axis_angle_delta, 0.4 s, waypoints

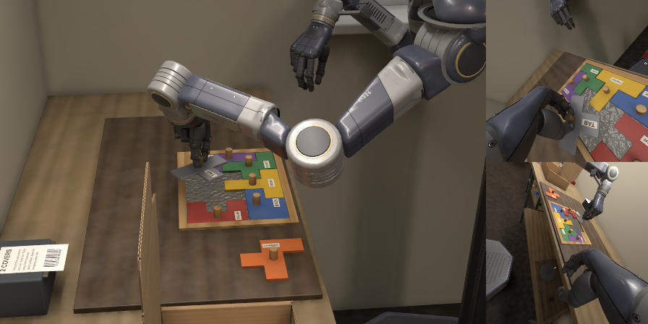R 333 -239 934, 0 0 -100, 49 87 0, 28, tips 15 26 124, 24 68 126, 6 68 126, -10 40 66, -21 39 60. L 547 130 909, 0 1 -100, 6 100 1, 8, tips 15 -35 124, 24 -59 125, 6 -57 125, -10 -42 56, -22 -41 51. Base. Camera 270 1472 1650, 12 -87 -48, -99 -13 0

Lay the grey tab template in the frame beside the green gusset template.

right position: 0.0 0.0 0.0; gripper: 2.8; thumb: 0.0 0.0 0.0; index: 0.0 0.0 0.0; middle: 0.0 0.0 0.0; ring: 0.0 0.0 0.0; little: 0.0 0.0 0.0
left position: -1.7 -4.7 -0.5; rotation: 0.00 0.00 -1.00 29.7; gripper: 0.0; thumb: 0.0 -0.9 -0.3; index: -0.1 0.5 -0.1; middle: 0.0 0.4 -0.2; ring: 0.0 0.0 0.0; little: 0.1 0.1 0.1
base: 0.0 0.0 0.0
